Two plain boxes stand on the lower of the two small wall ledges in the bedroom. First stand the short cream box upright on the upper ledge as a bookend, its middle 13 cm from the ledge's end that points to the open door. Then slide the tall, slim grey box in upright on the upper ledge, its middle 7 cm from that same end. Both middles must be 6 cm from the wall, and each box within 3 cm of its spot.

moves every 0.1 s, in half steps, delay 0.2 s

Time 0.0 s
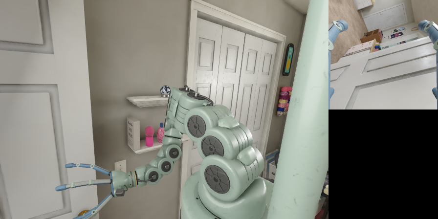C511 R420596356408507462462468587182t500400692i595469692m559581692r441581692l405469692e510547409

hold
R509498506502500499500t500506500i494502500m497495500r503495500l506502500
R524496518505500497500t500512500i489504500m493491500r507491500l511504500
R543490534510502494500t500511500i489503500m493491500r507491500l511503500
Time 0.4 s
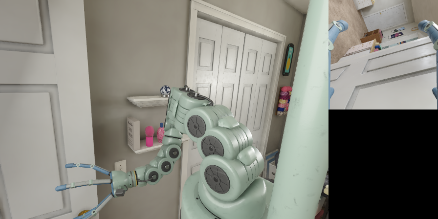C511 R421596357408508462462468587179t500404692i591471692m556577692r444577692l409471692e511547409

R563486550514502489500t500508500i490503500m494491500r506491500l510503500
R575484561517502486500t500505500i490503500m494491500r506491500l510503500
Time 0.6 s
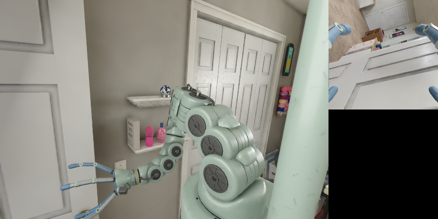C511 R426595361408512464462465586162t500412692i583473692m551571692r449571692l417473692e517544411

R583486566520500483500t500505500i490503500m494491500r506491500l510503500
R584482567521500484500t500506500i490503500m494491500r506491500l510503500
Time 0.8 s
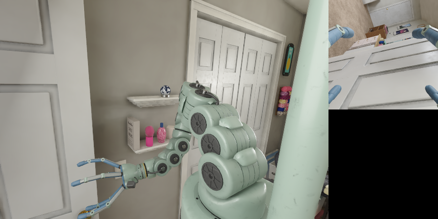C511 R434594368408519466461461584150t500416692i576475692m547565692r453565692l424475692e528538413

R584482567521502484500t500508500i490503500m494491500r506491500l510503500
R584480567521502484500t500508500i490503500m494491500r506491500l511503500
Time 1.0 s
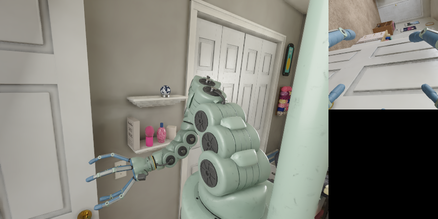C511 R443592375409527468459457581138t500420692i570477692m543559692r457559692l430477692e537529414

R584480567520502483500t500509500i490503500m494492500r506492500l510503500
R584482567520504483500t500509500i496501500m498497500r502497500l504501500
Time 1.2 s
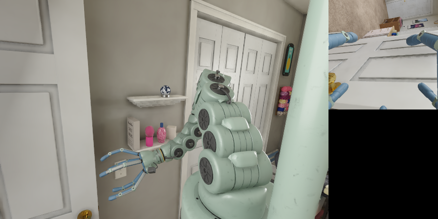C511 R452591382410534472458454578125t500426692i563479692m539553692r461553692l437480692e545520413

R582480568522504483500t500509500i496501500m498497500r502497500l503501500
R582478568522504483500t500498500e520414475
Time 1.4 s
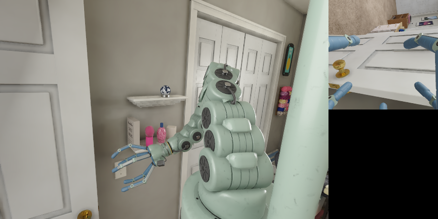C511 R461589390412542476456451575117t500432692i560480692m537551692r463551692l440481692e550511411

R582478568522506483500t500510500i479507498m487482498r513482498l521507498e514416474
R579478568522506483500t500502500i499500500m500499500r500499500l501500500
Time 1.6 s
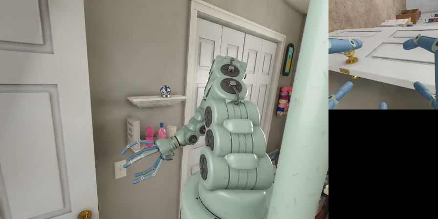C511 R468588395414547480455448573114t500434692i559481692m536550692r464550692l441481692e553501408

R578476569522506483500t500508500i497501500m498498500r502498500l503501500
R576478570522506483500t500500499i511497500m507509500r493509500l490497500
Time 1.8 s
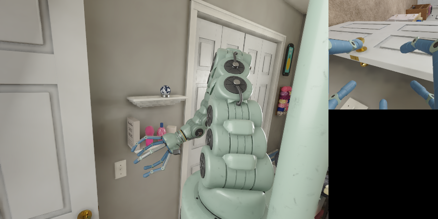C511 R477586403417554487453445569095t500439692i548485691m529541691r471541691l452484691e555493405

R573478572522506483500
R570478576522508483500t500498500m503504500r497504500l495498500
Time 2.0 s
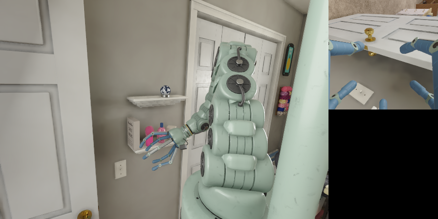C511 R487583412421561494451442565105t500440691i555482691m534547691r466547691l445482691e558487402

R569476577522508483500e504458481
R564476578522508483500
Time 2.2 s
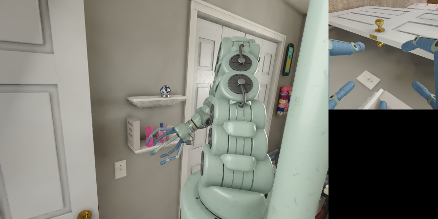C511 R495581421425566502449440561110t500439691i558481691m536549691r464549691l442481691e559482400

R560478583522508483500
R556480587520506483500
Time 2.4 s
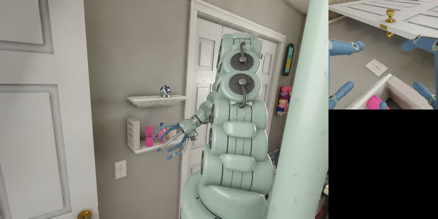C511 R500579428428569507447439559110t500439692i558481691m536550691r464550691l442481691e559478398

R552480588520506483500
R545480592521508484500
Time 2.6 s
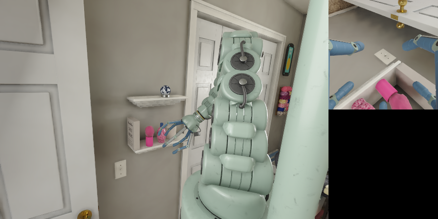C511 R507577437432572514444438555110t500439692i558481691m536549691r464549691l442481691e560476398

R541480593521508484500e489492512
R534482597519506485500e482496521
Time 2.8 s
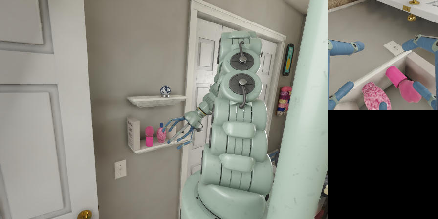C511 R513575450438576522441437551110t500439692i558481691m536549691r464549691l442481691e559475399

R526480600519506485500e481500526
R522482597517506486500
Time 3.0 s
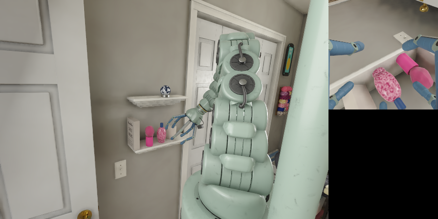C511 R516573458442577526439437549110t500439692i558481691m536549691r464549691l442481691e557474402

R520484594517506486500
R515488578514504489500
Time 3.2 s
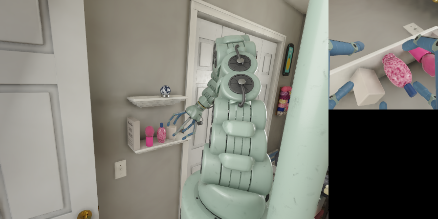C511 R519571471447578533436438546110t500439692i558481691m536549691r464549691l442481691e556475405

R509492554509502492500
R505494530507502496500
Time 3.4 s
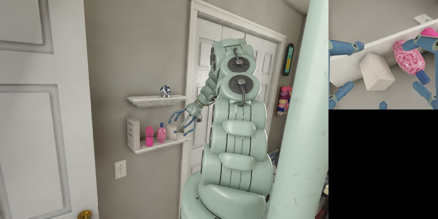C511 R521570478450579536434439544110t500439692i558481691m536549691r464549691l442481691e554476409

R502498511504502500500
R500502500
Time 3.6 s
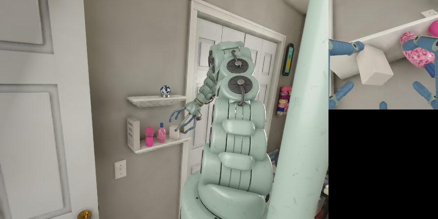C511 R522569482452579538433439543110t500439692i558481691m536549691r464549691l442481691e554476410

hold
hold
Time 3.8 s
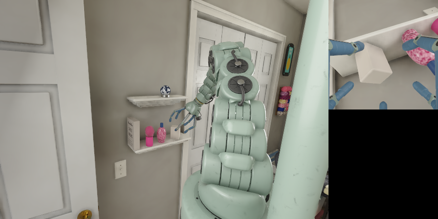C511 R522569482452579539433439543110t500439692i558481691m536549691r464549691l442481691e554476410

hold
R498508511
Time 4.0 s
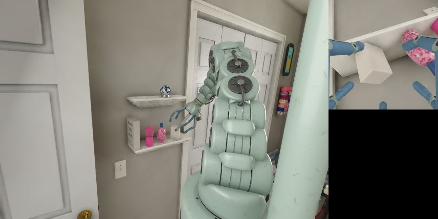C511 R521569482452579539434439543110t500439692i558481691m536549691r464549691l442481691e554476410

R495520525
R493532540
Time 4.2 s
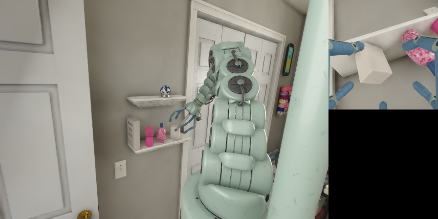C511 R521570483452579539434439543110t500439692i558481691m536549691r464549691l442481691e554477410

R491538549502498499500
R489540543
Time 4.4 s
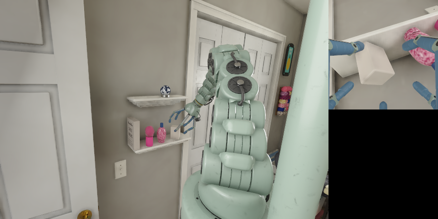C511 R520574488452579538433439543110t500439692i558481691m536549691r464549691l442481691e554481414

R490544528t500503500i497501501m498498500r502498500l503501500
R490534518t500505500i495502501m497496500r503496500l505502500
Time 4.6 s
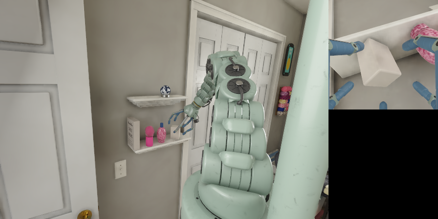C511 R519579492452579538433439542110t500439692i558481691m536549691r464549691l442481691e554486418

R492528510t500505500i495502500m497496500r503496500
R495518503t500501500i498501500m499498500r501498500l502501500
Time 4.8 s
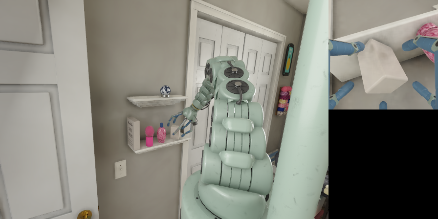C511 R518582493452579538433439542105t500441692i556482692m535547691r465548691l444482691e553489421

R498506501t500513499i483506498m489485498r511485498l518506498
Rt500502500i499500500m499499500r501499500l501500500
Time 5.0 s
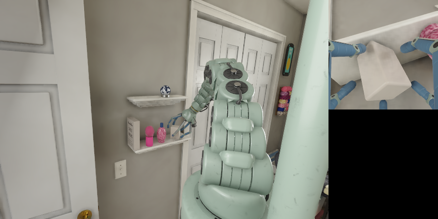C511 R518584494452579538433439542099t500444692i553483692m533545691r467545691l447483691e553491421

Rl497499500
hold
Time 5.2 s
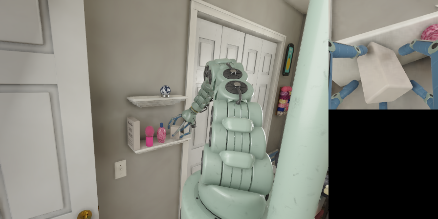C511 R518584494452579539433439542088t500449691i547485691m529540691r471540691l453485691e553491421

hold
Rt500503500i497501500m498497500r502497500l503501500
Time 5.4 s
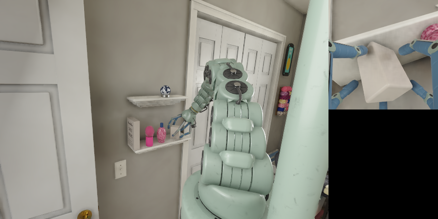C511 R518584494452579539433439542096t500446692i552483692m532544691r468544691l448483691e553491421

Rt500509500i491503500m495492500r505492500l509503500
Rt500512500i489504500m493490500r507490500l511504500
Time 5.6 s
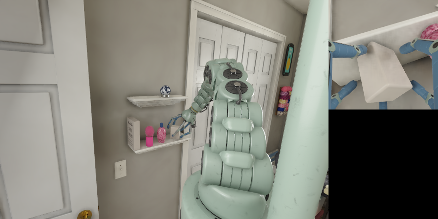C511 R518584494452579539433439542095t500446692i551483692m532544691r468544691l449483691e553491421

Rt500512500i489504500m493490500r507490500l511504500
Rt500512500i488504500m497495500r507490500l511504500
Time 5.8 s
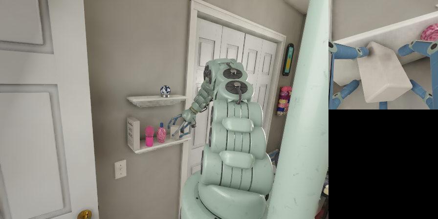C511 R518584494452579539433439542080t500454692i544486692m527537691r473537691l456486691e553491421

Rt500499499i488504500m501501500r507490500l511504500
Rt500503499i498501499m497496499r501498499l502501500
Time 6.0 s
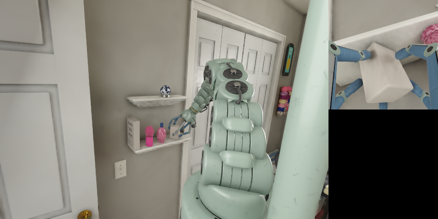C511 R518584494452579539433439542068t500460692i535489692m526536692r478530692l465489691e553491421

Rt500508498i495502498m491487497r504495498l505502498
Rt500515497i486504495m487483496r509488495l512504496
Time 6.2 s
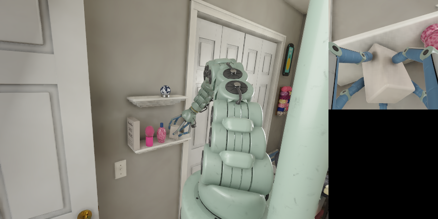C511 R518584494452579539433439542068t500458691i533489692m526536692r479529692l467489691e553491421

Rt500515496i483505495m487482495r511485495l515505495
R500498500
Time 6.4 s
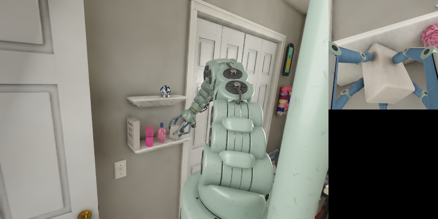C511 R518584494452579539433439542063t500461691i532490690m524533691r480527690l469490690e553491421

R504486495r509488496l512504497
R509472487
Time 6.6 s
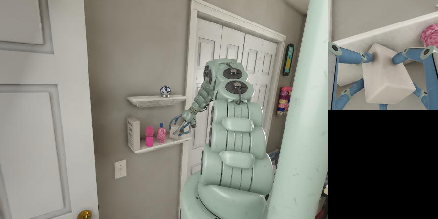C511 R518584494452579538433439542061t500462691i532490690m524533691r481526690l470490690e553491421

R522466467t500513497
R536468446
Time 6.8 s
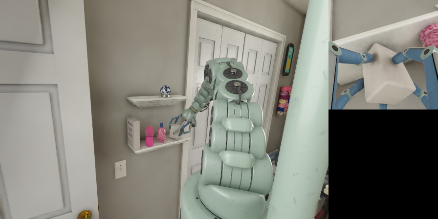C511 R518581493452579539433439542061t500462691i532490690m524533691r481526690l470490690e553488420

R546466427e524450444
R550464418
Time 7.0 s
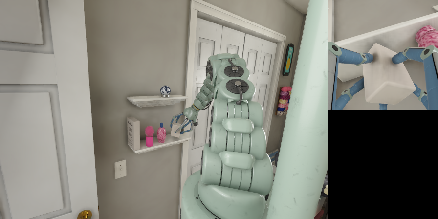C511 R523577485452578539433438541061t500462691i532490690m524533691r481526690l470490690e556484415

R543454415499500498500
R528442422497504499500
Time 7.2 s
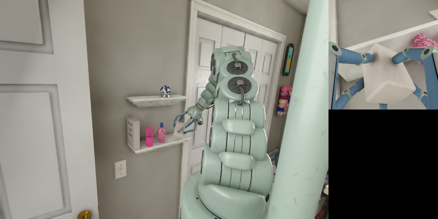C511 R528573477452578540433438541061t500462691i532490690m524533691r481526690l470490690e559478408

R503430438493516497500
R482424454491528497500i483506495m489482495r508490497l511503497
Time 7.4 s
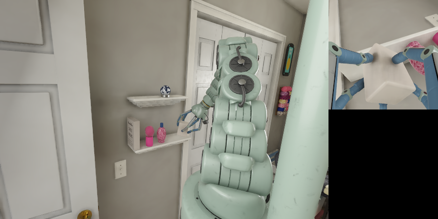C511 R531568471453578541434438542061t500462691i532490690m524533691r481526690l470490690e560471400

R464414466491534494500m489482495r509490497
R453408468491534497500m489482495r509490497l512503497e379444426
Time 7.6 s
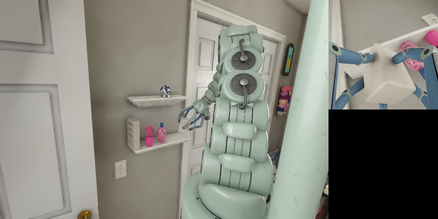C511 R529560466458580543438440550061t500462691i532490690m524533691r481526690l470490690e554464392

R450404470491534497500m489482495r509490497l512503497
R452402474492534495500m489482495r509490497l512503497
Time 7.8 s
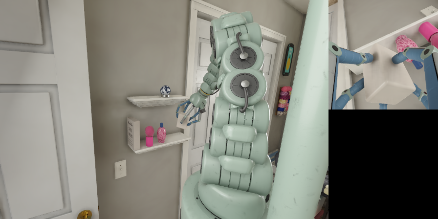C511 R525550462465582546444443559061t500462691i532490690m524533691r481526690l470490690e541458384

R451402472492534495500m489482495r509490497l512503497
R451404472493534497500m489482495r509490497l512503497
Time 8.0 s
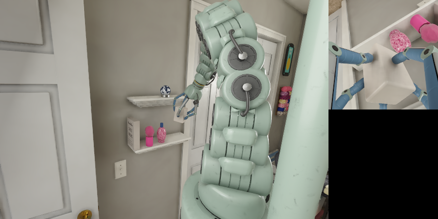C511 R519538459475584548453446569061t500462691i532490690m524533691r481526690l470490690e528454376

R449406473492534498500m490482495r509491497l512502497
R450414475492534498500m490482495r509491497l512502497
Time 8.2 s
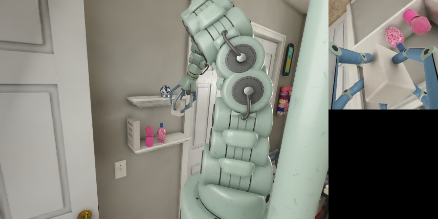C511 R516530457480585549459447574061t500462691i532490690m524533691r481526690l470490690e518452369

R449424476493528497500m490482495r509491497l512502497e446496475
R444432476494520499500m490481495r509491497l512502497e460494483
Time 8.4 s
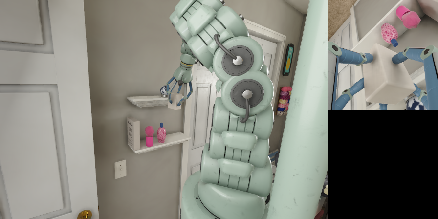C511 R511521454488586549468450581061t500462691i532490690m524533691r481526690l470490690e511452364

R438436478498510501500m490481495r509491497l512502497e476488485
R437440479m490481495r509491497l512502497e486484485
